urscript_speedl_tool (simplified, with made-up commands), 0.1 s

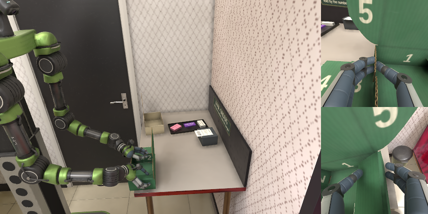R -132 876 869, 70 69 18, 5 21 -98, 50, tips 0 -35 145, 12 33 146, -12 32 146. L -148 881 1075, 93 37 1, 1 0 -100, 0, tips 0 8 144, 12 -6 146, -12 -6 145. Base. Camera 1797, -3 45 89, 100 6 0

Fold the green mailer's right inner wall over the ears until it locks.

right: speedl(in_tool([0.000, 0.000, 0.005, -0.02, -0.02, 0.01]), a=5)
right: rq_move(151)
right: set_thumb([0.000, 0.000, 0.000])
right: set_index([0.000, 0.000, 0.000])
right: set_middle([0.000, 0.000, 0.000])
left: speedl(in_tool([0.000, 0.000, 0.000, 0.00, 0.00, 0.00]), a=5)
left: rq_move(255)
left: set_thumb([0.000, 0.000, 0.000])
left: set_index([0.000, 0.000, 0.000])
left: set_middle([0.000, 0.000, 0.000])
set_base([0.000, 0.000, 0.00])
